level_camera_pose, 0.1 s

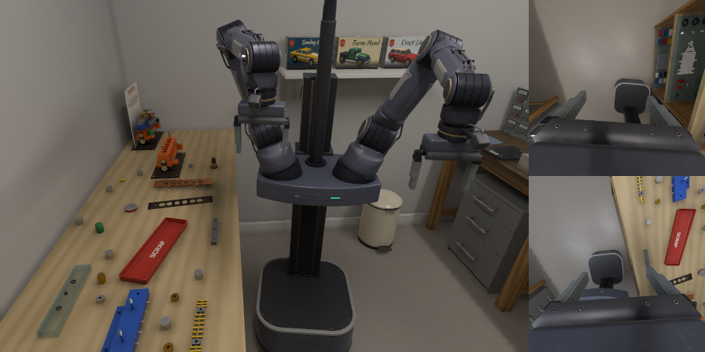R -5 329 770, 0 100 -1, -100 0 9, 106. L 418 376 671, 0 100 0, -100 0 7, 110. Base. Camera 697, 0 47 88, 100 -1 0
R499582442500600499400500509106 L605594418500600500400500507110 B500500500

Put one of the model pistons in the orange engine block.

R491591435499600496401499513072
